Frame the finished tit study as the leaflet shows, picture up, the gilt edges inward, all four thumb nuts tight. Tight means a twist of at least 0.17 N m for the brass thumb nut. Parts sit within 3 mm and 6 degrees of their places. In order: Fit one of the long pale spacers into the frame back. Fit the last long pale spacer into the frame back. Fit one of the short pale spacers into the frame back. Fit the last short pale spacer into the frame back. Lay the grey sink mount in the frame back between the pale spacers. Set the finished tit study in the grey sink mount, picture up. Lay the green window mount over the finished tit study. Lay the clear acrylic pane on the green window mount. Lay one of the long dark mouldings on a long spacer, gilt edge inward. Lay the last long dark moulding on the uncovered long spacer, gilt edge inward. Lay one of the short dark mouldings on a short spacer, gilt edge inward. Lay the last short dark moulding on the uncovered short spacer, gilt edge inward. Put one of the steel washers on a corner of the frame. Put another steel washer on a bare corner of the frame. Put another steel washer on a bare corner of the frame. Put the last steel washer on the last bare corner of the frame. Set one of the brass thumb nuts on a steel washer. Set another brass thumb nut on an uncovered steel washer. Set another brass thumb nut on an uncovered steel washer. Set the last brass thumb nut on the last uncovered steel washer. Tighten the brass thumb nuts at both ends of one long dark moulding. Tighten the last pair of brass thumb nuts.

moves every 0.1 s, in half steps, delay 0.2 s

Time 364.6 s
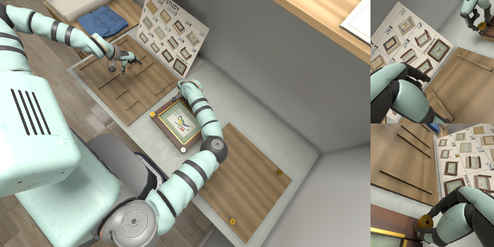C569 R511702366500600500472500596010t513524604i513554606m506537552e536639275 L451678383500600500420500440060t513510603i513411604m505464562e362609370

R499502497
R499504497
R499504497t501508498i501491497
Rt500503499i500497499
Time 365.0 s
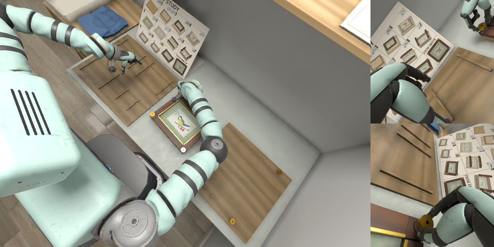C569 R511704366500600500472500596010t513523604i513554606m506537552e535640275 L451678383500600500420500440060t513510603i513411604m505464562e362609370

R499498497t500499500i500501500
Ri500502500
Rt500499500i500502500
Rt500498500i500503500
Rt500495500i500507500m500500502
Rt500494500m500500505
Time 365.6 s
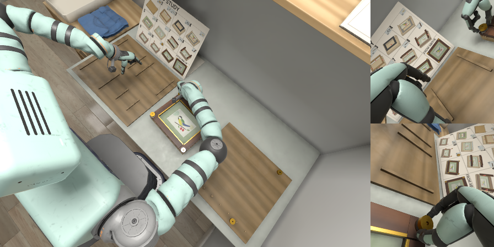C569 R511704366500600500472500596014t513521605i513556606m506537552e535640276 L451678383500600500420500440060t513510603i513411604m505464562e362609370

Rt500497500i500504500
Rm500500505
Rm499500505
hold
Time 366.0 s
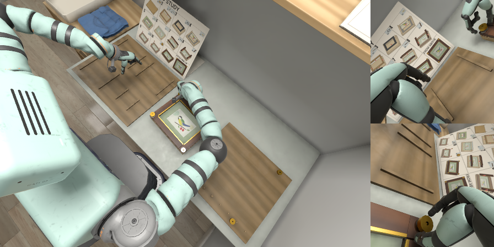C569 R511704366500600500472500596021t513516605i513562606m506537558e535640276 L451678383500600500420500440060t513510603i513411604m505464562e362609370

Rm500500503
hold
hold
Re497516498
Re493540493
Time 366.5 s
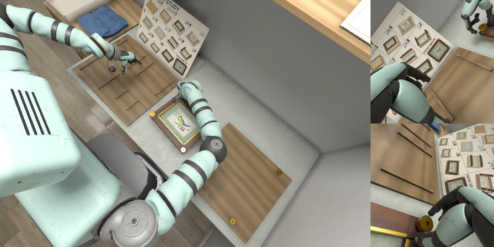C569 R511704366500600500472500596021t513516605i513563606m505537562e535640276 L451678383500600500420500440060t513510603i513411604m505464562e362609370

Re488558490
Re482562491
R499498497e477562492
Re470560495
